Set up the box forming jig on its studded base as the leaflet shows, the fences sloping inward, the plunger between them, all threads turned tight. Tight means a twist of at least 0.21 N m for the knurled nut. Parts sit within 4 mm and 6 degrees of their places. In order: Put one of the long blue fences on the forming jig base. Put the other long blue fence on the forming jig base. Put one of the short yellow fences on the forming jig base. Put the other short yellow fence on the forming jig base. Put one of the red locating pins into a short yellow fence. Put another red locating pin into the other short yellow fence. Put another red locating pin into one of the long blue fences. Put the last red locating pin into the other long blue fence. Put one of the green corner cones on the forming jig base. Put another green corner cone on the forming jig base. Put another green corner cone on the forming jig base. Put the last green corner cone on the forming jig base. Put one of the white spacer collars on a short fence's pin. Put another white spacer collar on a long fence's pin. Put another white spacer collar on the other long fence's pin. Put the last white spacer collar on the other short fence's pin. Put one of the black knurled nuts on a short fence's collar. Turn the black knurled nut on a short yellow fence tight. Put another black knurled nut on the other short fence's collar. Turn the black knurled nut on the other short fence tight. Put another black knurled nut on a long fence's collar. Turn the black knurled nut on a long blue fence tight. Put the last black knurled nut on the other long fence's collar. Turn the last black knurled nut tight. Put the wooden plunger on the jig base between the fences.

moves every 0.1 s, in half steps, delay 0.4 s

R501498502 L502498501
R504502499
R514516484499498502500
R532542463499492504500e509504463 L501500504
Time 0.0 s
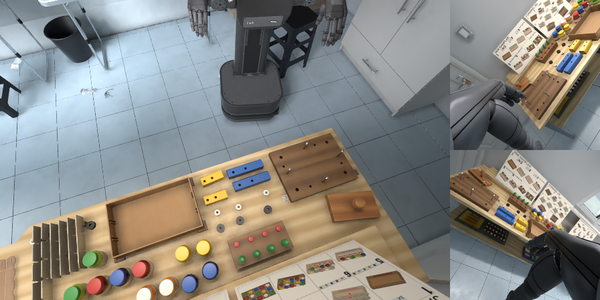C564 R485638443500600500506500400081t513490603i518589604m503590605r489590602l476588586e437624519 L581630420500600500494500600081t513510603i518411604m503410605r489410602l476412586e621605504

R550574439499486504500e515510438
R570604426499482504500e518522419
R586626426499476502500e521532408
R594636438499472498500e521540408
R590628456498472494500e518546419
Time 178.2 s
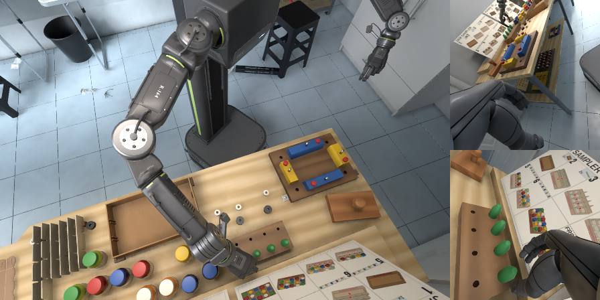C564 R515694256500600500588500453034t513517604i520563605m505563605r492533556l482533550e450622318 L651692435501600500544499590050t513492605i520429605m505430606r492466555l482467550e617617503

R501542502e519508493
R501546502500504500500
R500536500
R499522502
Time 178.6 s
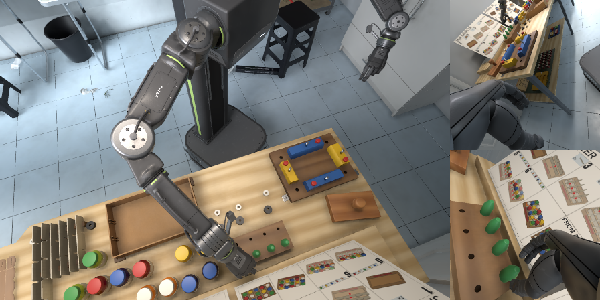C564 R515697256500600500579500439034t513516604i520563606m506562605r492533556l482533550e449622318 L651692436501600500544499590050t513492605i520429605m505430606r492466555l482467550e617617503

hold
hold
hold
Rt500502500i500496500m500497500
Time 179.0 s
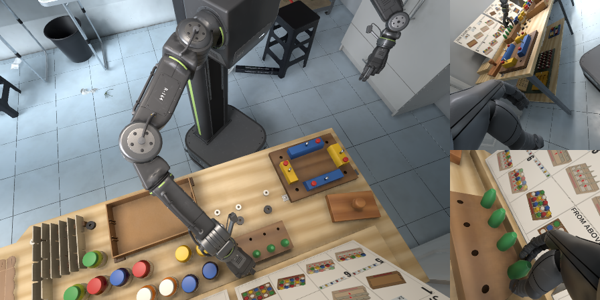C564 R515704256500600501577501437035t513516604i520563606m505563605r492533556l482533550e452623317 L651692435501600500544499590050t513492605i520429605m505430606r492466555l482467550e617617503

Rt500505500i500494500m500495500
Ri500494500m500495500
Rt500504500i500494500m500495500
Rt500503500i500494500m500495500
Rt500503500i500494500m500495500
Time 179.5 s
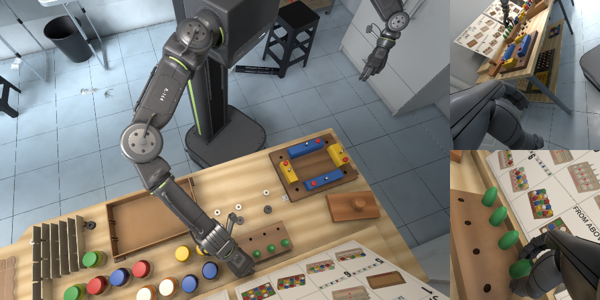C564 R515705256500600500577500437032t513517604i520561606m505561605r492533556l482533550e453624317 L651692436501600500544499590050t513492605i520429605m505430606r492466555l482467550e617617503

Rt500499500i500497500m500495500
R498500501i500499499m500495500
Rt500509498i499494498m500497498r500500499
Rt501518495i499490497m500494497r500500498l500500498
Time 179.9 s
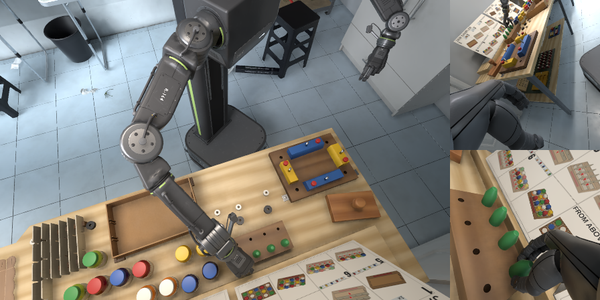C564 R515705256500600500577500437021t513521604i520554606m505555605r492533556l482533550e453624317 L651692436501600500544499590050t513492605i520429605m505430606r492466555l482467550e617617503

Rt502524492i498487496m499491495r500500497
R499496502t501517495i498490497m499493497l501500498
R499492502r500500498l501501498
R498480501m500493497r500500498
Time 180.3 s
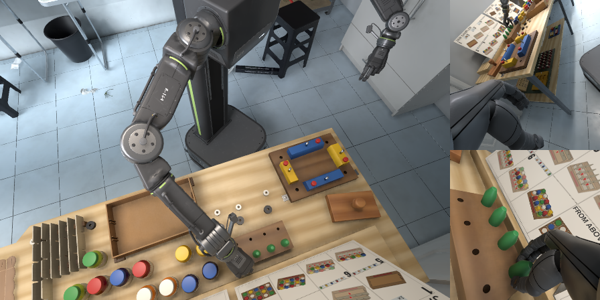C564 R515705256500600500577500437018t513521604i520552605m505553605r492533555l482533550e453624317 L651692436501600500544499590050t513492605i520429605m505430606r492466555l482467550e617617503

R501464502r500500498l500500498
R504440507500490500500
R513426519500478500500r500500498l500500498
R537436546499466498500t502517495r500500498
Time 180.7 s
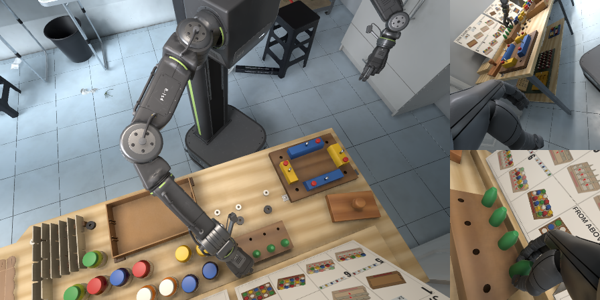C564 R515704256500600500577500437017t513523604i520552606m505552605r492533552l483533547e452624317 L651692435501600500544499590050t513492605i520429605m505430606r492466555l482467550e617617503

R560458573500460500500t503519494i498488496m500492496r500501498l500501498
R576482592500458500500t503522493m500490496
R582496601500458500500t503523492i498487495r500501499
R585502604502458499500l500501499
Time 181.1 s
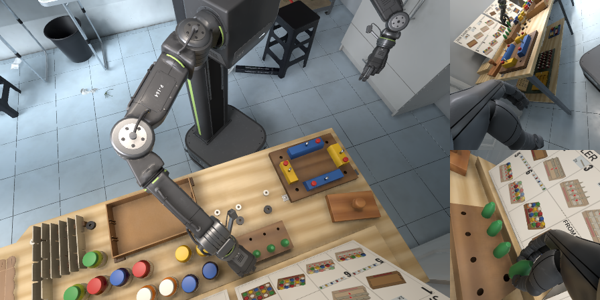C564 R517694258500600500582500443017t512523604i520552606m505552605r492533550l482533545e449621318 L651692435501600500544499590050t513492605i520429605m505430606r492466555l482467550e617617503

R585504604502460499500r499501499e532506488
R585504606502460499500e543502483
R585504604502460499500e547506484
R585502604502458499500t502519494i498489496m499492496r500501499e554512484
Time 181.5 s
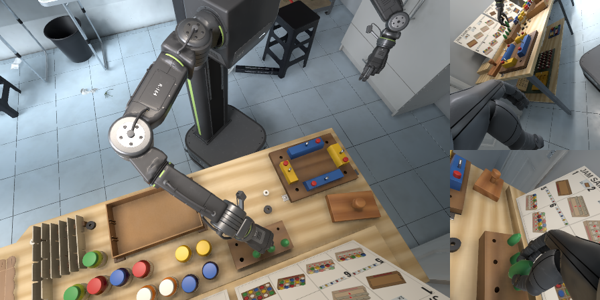C564 R530691273499600499594500465017t513523604i520552606m505552605r492534548l482534543e449620318 L651692436501600500544499590050t513492605i520429605m505430606r492466555l482467550e617617503

R583504604502458499500t502517495i499490497m500493497e560514484
R582504603499460498500t502516495i499491497r500501499
R582504603499460498500m500494497
R582504603500460500500
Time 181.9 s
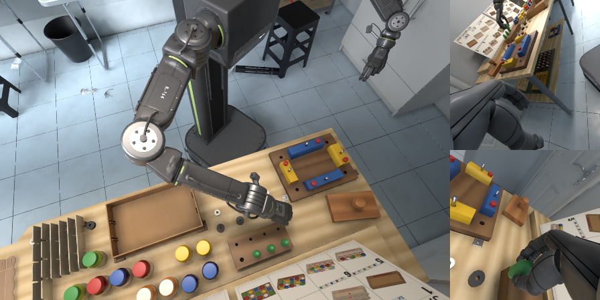C564 R545692291499600500599500489017t513523604i520552606m505552605r491535548l482535543e455621315 L651692436501600500544499590050t513492605i520429605m505430606r492466555l482467550e617617504

R582504603500460500500t502517495i498490497m499492497
R582504601502460499500t502516495m500493497e590516497
R582502603501460498500t502517495m500492497e596514502
R582502603502460499500t502519494i497488496m500491496
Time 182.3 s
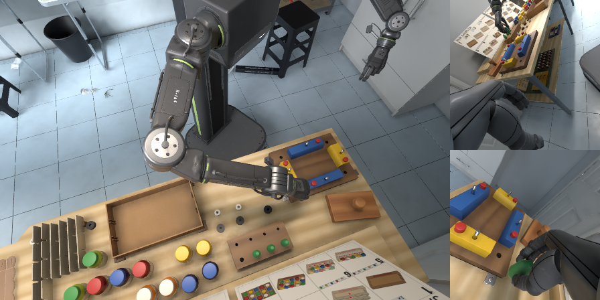C564 R561693310500600499599500515017t513523604i521552606m505553605r491536547l482535543e467624313 L651692436501600500544499590050t513492605i520429605m505430606r492466555l482467550e617617504

R581504603500460500500t502517495i498489496m499492497
R581504603500460500500t502519494i498488496
R580504601499460498500t503522493i498487495m499490496
R582502601499460498500t503523492i497487495e610518540
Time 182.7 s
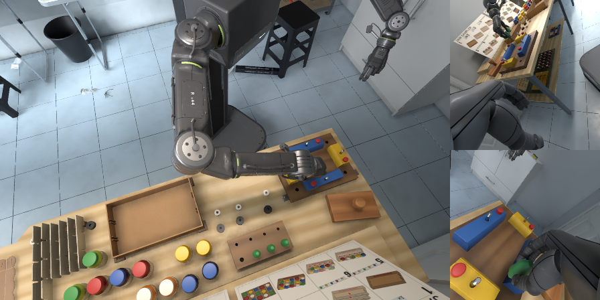C564 R576694328500600500592500539017t513523604i521552606m506553605r491536547l482535543e483627312 L651692436501600500544499590050t513492605i520429605m505430606r492466555l482467550e617617504

R582504601499460498500e610518550
R577514596499460498500e606522559
R568526586499460498500
R547542560501464498500
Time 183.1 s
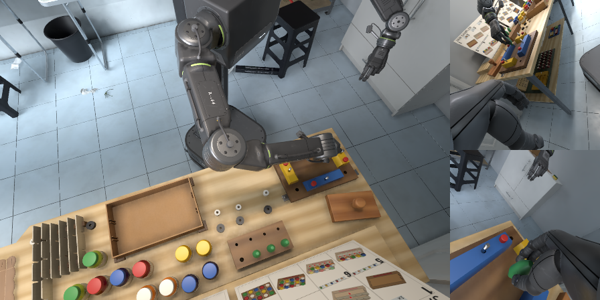C564 R591695346499600500579501561016t513523604i521551606m505552605r491536547l482535543e501631316 L651693436501600500544499590050t513492605i520429605m505430606r492466555l482467550e617617504

R526550535499472498500
R507538513499482498500
R499518504
Rt503519494i498488496m500492497
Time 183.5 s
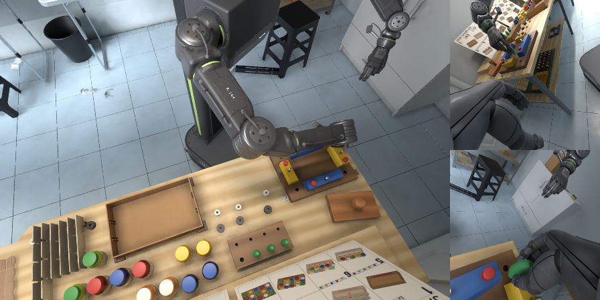C564 R605698362499600500562501579016t513523604i520552606m504552605r491536547l482535543e521635325 L651693436501600500544499590050t513492605i520429605m505430606r492466555l482467550e617617504

Rt502516495i498490496m501494497
R498500499
Rm500494497
hold
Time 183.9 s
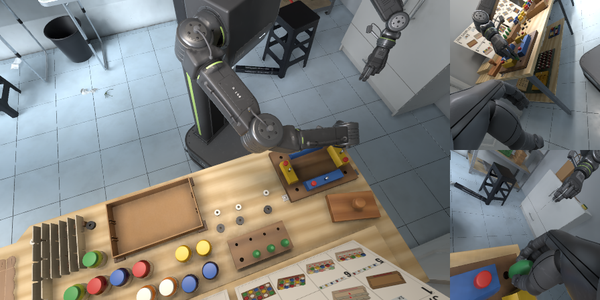C564 R607704365500600500553500585016t513523604i521552606m504552605r491536547l482535543e527640332 L651693436501600500544499590050t513492605i520429605m505430606r492466555l482467550e617617504

hold
hold
R496498499
hold
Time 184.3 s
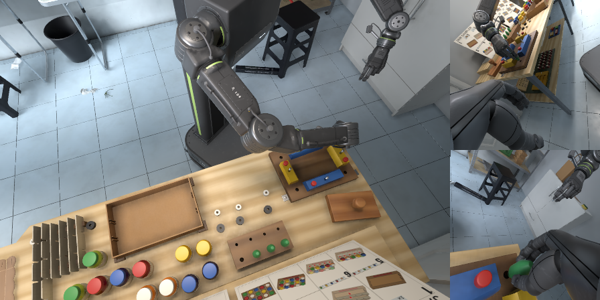C564 R607705365500600500553500585017t513523604i521552605m505553605r491536547l482535543e527640332 L651693436501600500544499590050t513492605i520429605m505430606r492466555l482467550e617617504

R496498499
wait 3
R499502502502500501500
R499506502504500501500
R497510503
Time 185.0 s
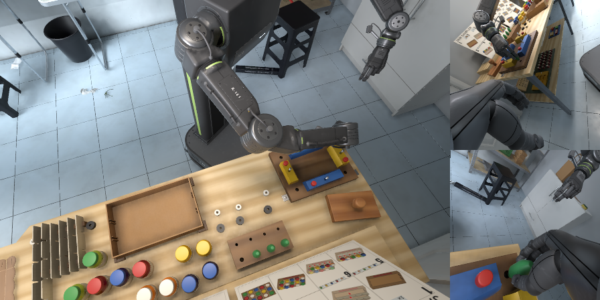C564 R607705365500600500553500585017t513523604i521552605m505553605r491536547l482535543e526640332 L651693436501600500544499590050t513492605i520429605m505430606r492466555l482467550e617617504

R496510501
R498508499
R498506499
R498506501
R498508501
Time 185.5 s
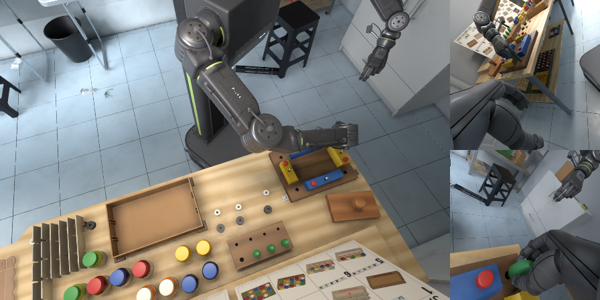C564 R607706365499600501553499585017t513523604i521552605m505553605r491536547l482535543e527641333 L651693436501600500544499590050t513492605i520429605m505430606r492466555l482467550e617617504

R498510501
R496512501
R496512501
R496510501
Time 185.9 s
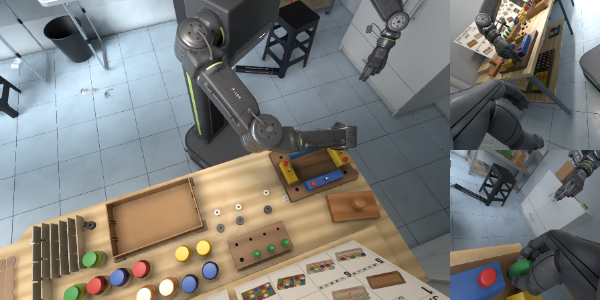C564 R607707365500600501553499585017t513523604i521552605m505553605r491536547l482535543e527642333 L651693436501600500544499590050t513492605i520429605m505430606r492466555l482467550e617617504

R498508501
R498506501
R498506501
hold
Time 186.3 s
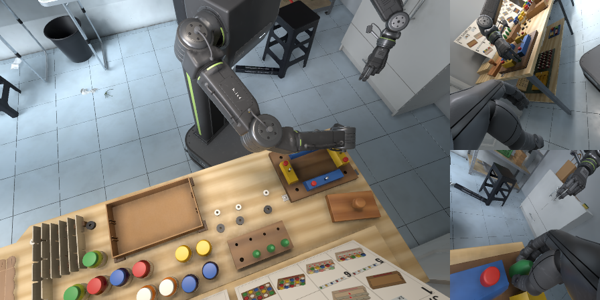C564 R607710365500600502553499585017t513523604i521552605m505553605r491536547l482535543e527644334 L651693436501600500544499590050t513492605i520429605m505430606r492466555l482467550e617617504

Rt503517494i497489496
Rt503520494i497488496m500492497
Rt503522492i497487495m500491496
Rt503523492i498486495
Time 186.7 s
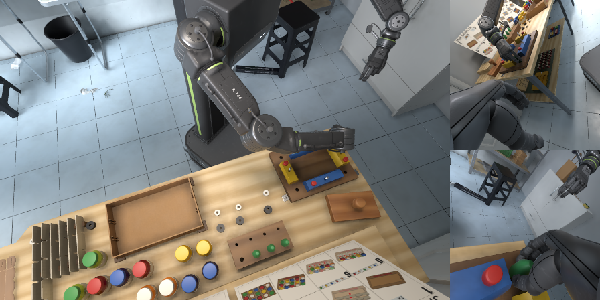C564 R607711366500600502553499585017t513523604i521552605m505552605r491536547l482535543e527644335 L651693436501600500544499590050t513492605i520429605m505430606r492466555l482467550e617617504

hold
R498498501
hold
hold
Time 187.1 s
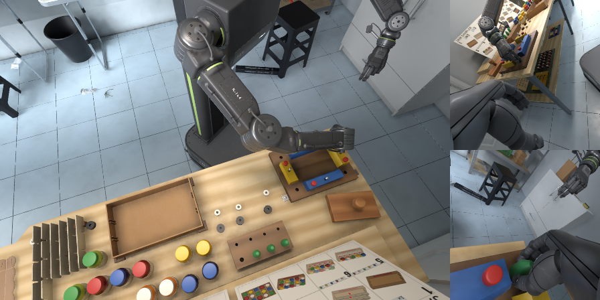C564 R607711366500600501553499585017t513523604i519552605m505552605r491536547l482535543e527644335 L651693436501600500544499590050t513492605i520429605m505430606r492466555l482467550e617617504

hold
Rt502514496i499492497m500495498
Rt500502500i500499500m500499500
Rt500499500i500501500m500501500
Rt500499500i499501500m500501500
Rt500499500i499502500m500502500
Rt500498500i500502500m500503500
Rt500493500i500510500m500508500r500499502l500499502
Ri500508500r500499503
Rt500497500r500497504l500498505
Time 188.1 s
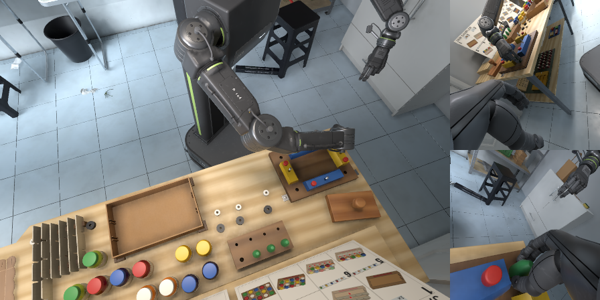C564 R607711366500600501553499585021t513520604i520554606m506554605r491536547l482535543e527644335 L651693436501600500544499590050t513492605i520429605m505430606r492466555l482467550e617617504

Rr500499505l500500503
R496492499t500501500l500500502
R496478499500502500500r500501503l501500501
R494458491500510500500r500500502l500500501
R483438475500522500500r500500502l500500501
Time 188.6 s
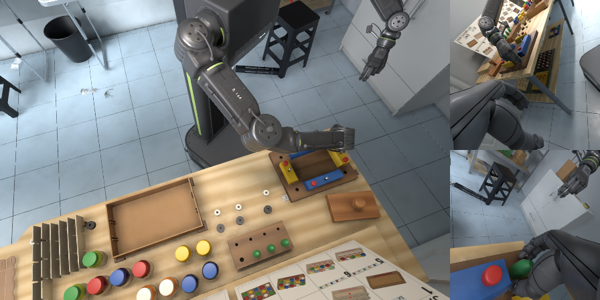C564 R607711366500600501553499585035t513515604i520562606m506562605r492534550l482534545e527644335 L651693436501600500544499590050t513492605i520429605m505430606r492466555l482467550e617617504

R469434452500534500500l500500501
R453452423500540500500l501500501e430462438
R441474402500542500500e418468441
R434488391500540500500l500500501
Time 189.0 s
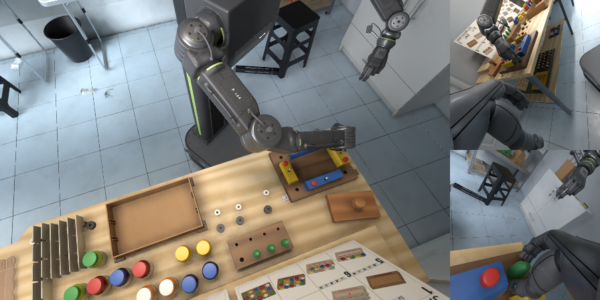C564 R607708365500600501555499584034t513516604i520563606m506562605r492534554l482533548e526643333 L651693436501600500544499590050t513492605i520429605m505430606r492466555l482467550e617617504

R432490390500540500500
R432492390500540500500
R432492390501540502500
R434494389501540502500e422480479
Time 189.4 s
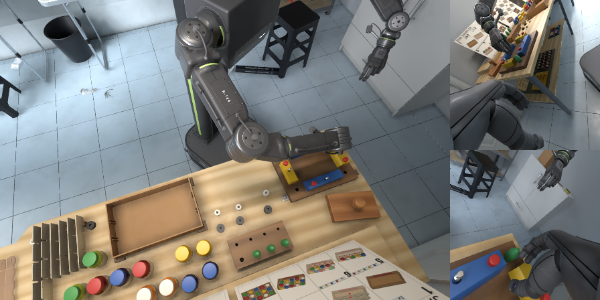C564 R600699353500600501572500569034t513516604i520563606m506562605r492534555l482533549e514636322 L651693436501600500544500590050t513492605i520429605m505430606r492466555l482467550e617617504

R434494389500540500500e425476482
R433492387500540500500
R431492388498538501500
R432492390498540501500
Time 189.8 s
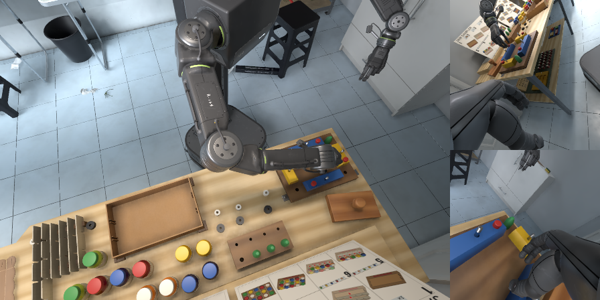C564 R588698333500600501587499549034t513516604i520563606m506562605r492534555l482533549e498633315 L651693436501600500544499590050t513492605i520429605m505430606r492466555l482467550e617617504

R432492390498540501500
R434492389500540500500
R434492389500540500500
R434494389500540500500e467488500
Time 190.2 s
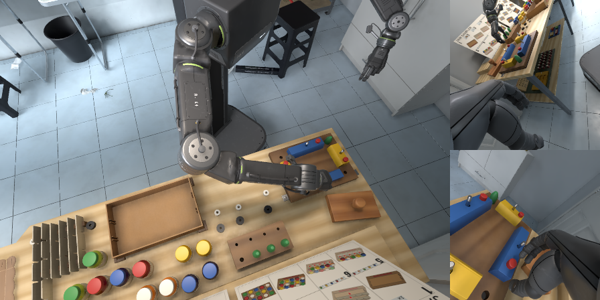C564 R576696313500600501597499526034t513516604i520563606m506562605r492534555l482533550e484629312 L651693436501600500544499590050t513492605i520429605m505430606r492466555l482467550e617617504

R435492393498538501500
R438492398498536501500
R446494411498532501500
R457496431498526501500
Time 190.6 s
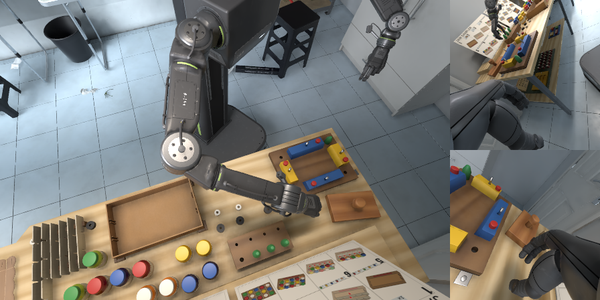C564 R565695293500600501600500501034t513516604i520563606m506562605r492534555l482533550e474628312 L651692436501600500544499590050t513492605i520429605m505430606r492466555l482467550e617617504

R471496452498518501500
R483496473498510501500
hold
hold
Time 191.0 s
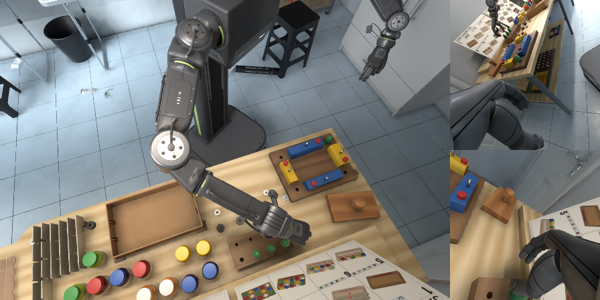C564 R554694275500600501598500479034t513516604i520563606m506562605r492534555l482533550e470626313 L651692436501600500544499590050t513492605i520429605m505430606r492466555l482467550e617617504

hold
hold
hold
hold
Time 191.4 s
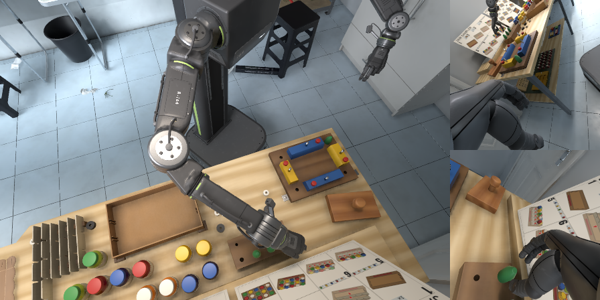C564 R550694268500600500596500471034t513516604i520563606m506562605r492534555l482533550e469626313 L651692436501600500544499590050t513492605i520429605m505430606r492466555l482467550e617617504

R501500504
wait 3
R498502501500506500500
R500504500500512500500
R500510500500518500500
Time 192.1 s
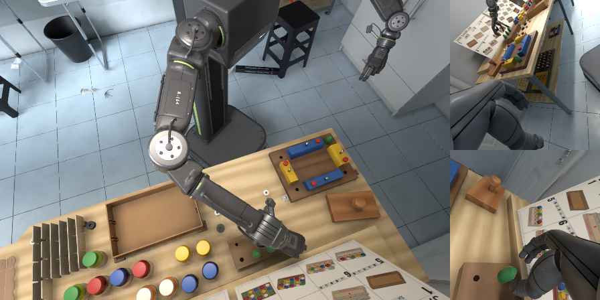C564 R550694268500600500596500471034t513516604i520563606m506562605r492534555l482533550e469626313 L651692436501600500544499590050t513492605i520429605m505430606r492466555l482467550e617617504

R501516502500520500500
R501532502500516500500
R499546502e518512499
R498546501
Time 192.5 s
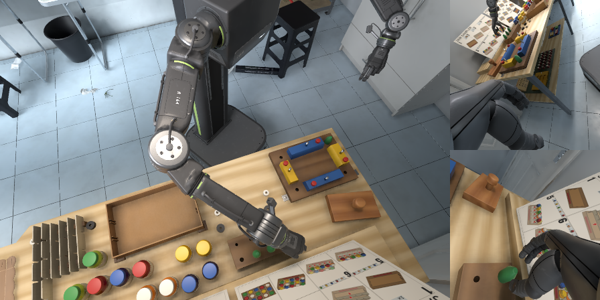C564 R550695268500600500594500467034t513516604i520563606m506562605r492534555l482533550e469626313 L651692436501600500544499590050t513492605i520429605m505430606r492466555l482467550e617617504

R498536501
R498520501
R499510502
hold
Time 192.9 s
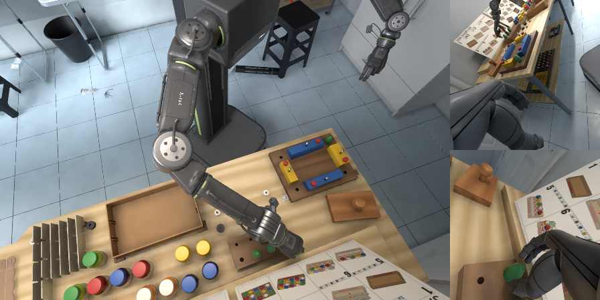C564 R551701268500600500591500459034t513516604i520563606m506562605r492534555l482533550e470627313 L651692436501600500544499590050t513492605i520429605m505430606r492466555l482467550e617617504

hold
hold
Rt500503500i500495499m500498500
Rt500505500i500493499m500495500
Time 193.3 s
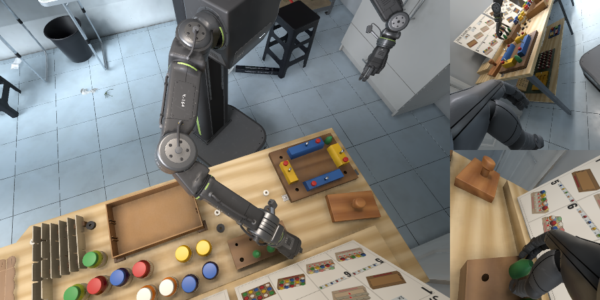C564 R551705268500600500591500459034t513516604i520563606m506562605r492534555l482533550e472629313 L651692436501600500544499590050t513492605i520429605m505430606r492466555l482467550e617617504

Ri500494500
Rt500504500i500496500m500495500
Rt500504500i500496500m500495500
Rt500504500i500495500m500495500
Rt499502500i500495500m500495500
Rt500504499i500498499m500498499
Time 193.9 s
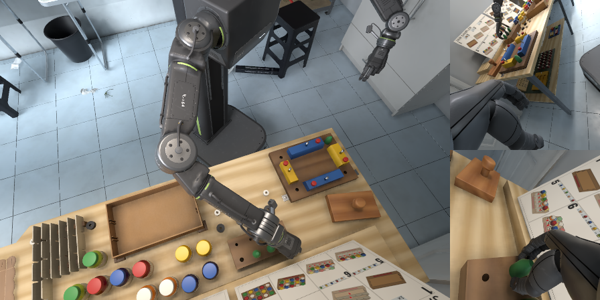C564 R551705268500600500591500459025t513520604i520557605m506558605r492534555l482533550e472629313 L651692436501600500544499590050t513492605i520429605m505430606r492466555l482467550e617617504

Rt501514496i499495497m499495497r500500498l501500499
Rt502522492i498491496m499491495l501500498
Rt502524491i498489496m499490495r500500497
R499496502m500490496l500500498
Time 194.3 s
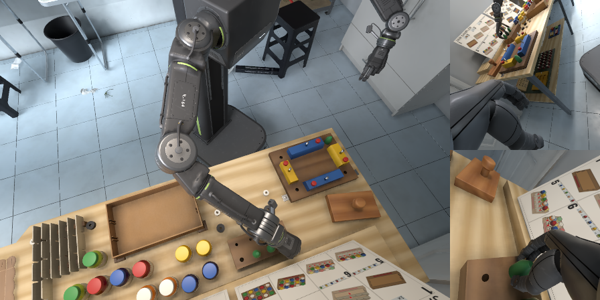C564 R551705268500600500591500459020t513521605i520553606m506554606r492534555l482533550e472629313 L651692436501600500544499590050t513492605i520429605m505430606r492466555l482467550e617617504

R499492502r500500498l500500498
R498480501t502521493r500500498
R501468502i498488496r500500498l501501498
R512454513
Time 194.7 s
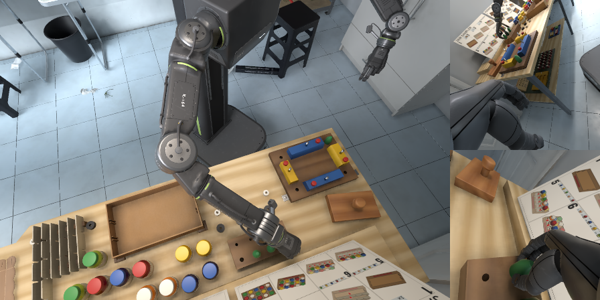C564 R551705268500600500591500459017t513524604i520553605m505553604r492534553l482533548e472629313 L651692436501600500544499590050t513492605i520429605m505430606r492466555l482467550e617617504

R526448528t502522492r500500498l500500498
R550460549
R572478570
R586492583r500501498l500501499
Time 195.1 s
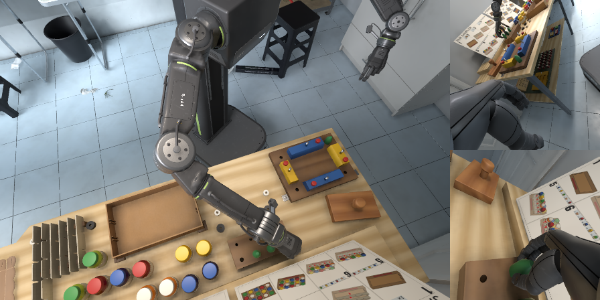C564 R551702268500600500591500459017t513524604i520553605m505553605r492534551l482534546e471628313 L651692436501600500544499590050t513492605i520429605m505430606r492466555l482467550e617617504

R589496586e559502497
R589498586
R589498588
R589498588
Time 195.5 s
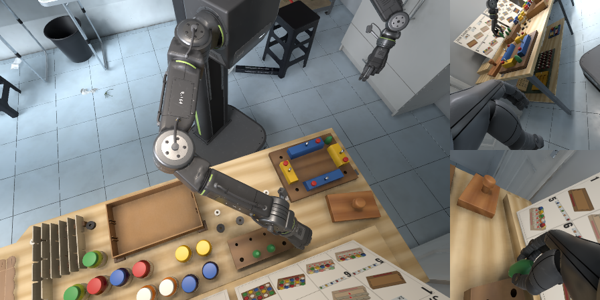C564 R558695276500600500591500459017t513524604i520553605m505553605r492534549l482534544e473625312 L651692436501600500544499590050t513492605i520429605m505430606r492466555l482467550e617617504

R589500588r500501499
R587500587e583514516
R589500586e588512520
R589498586e590512526
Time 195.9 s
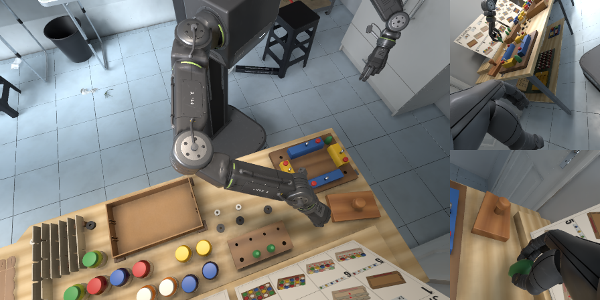C564 R575695291500600500591500459017t513524604i520553605m505553605r492535548l482535543e483626312 L651692436501600500544499590050t513492605i520429605m505430606r492466555l482467550e617617504

R589498588e591514532
R587498587e591514538
R587500587e590514545
R581512582e588518552
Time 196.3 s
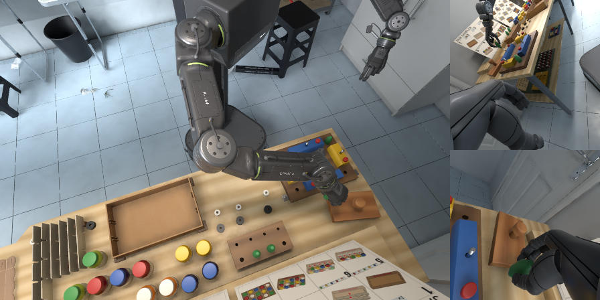C564 R591695306500600500591500459017t513524604i520553605m505553605r492535547l482535543e498629314 L651692436501600500544499590050t513492605i520429605m505430606r492466555l482467550e617617504

R571526573
R548540549
R525546526
R507536511
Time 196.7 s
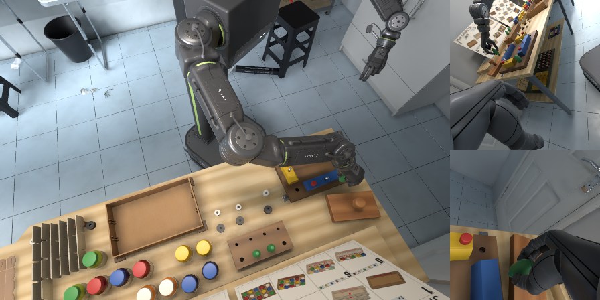C564 R608696322499600500591501459017t513524604i520553605m505553605r492535547l482535543e514631321 L651693436501600500544499590050t513492605i520429605m505430606r492466555l482467550e617617504

hold
hold
hold
hold
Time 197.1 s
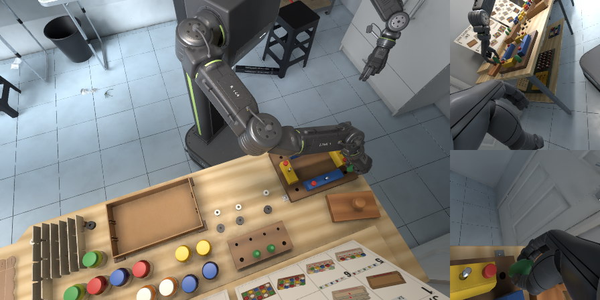C564 R618702332499600500591501459017t513524604i520553605m505553605r492535547l482535543e525636329 L651693436501600500544499590050t513492605i520429605m505430606r492466555l482467550e617617504

R498498499
hold
R498502499
R495504497501500498500
R496508499
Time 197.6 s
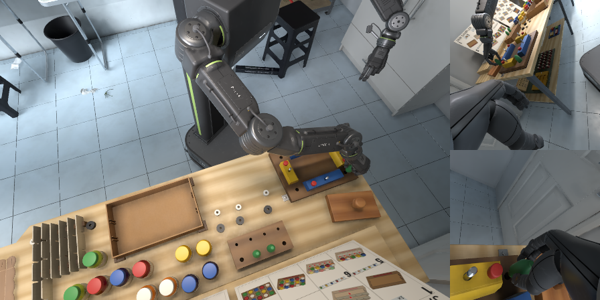C564 R618704332500600500591500459017t513524604i520553605m505553605r492535547l482535543e525637330 L651693436501600500544499590050t513492605i520429605m505430606r492466555l482467550e617617504

R496510499
R496510499
R498508501
R498508501
R498508501
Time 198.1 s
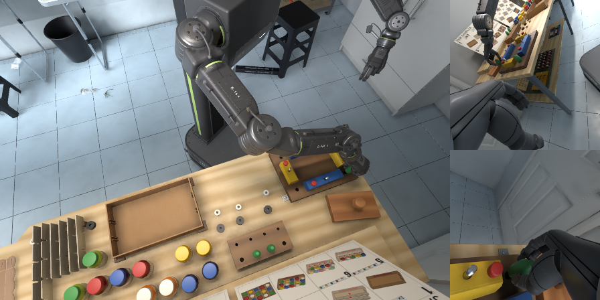C564 R618705332501600501591500459017t513524604i520553605m505553605r492535547l482535543e525638330 L651693436501600500544499590050t513492605i520429605m505430606r492466555l482467550e617617504

R496508501
R496510501
R498512501
R498512499t501522492i498489497r499501500
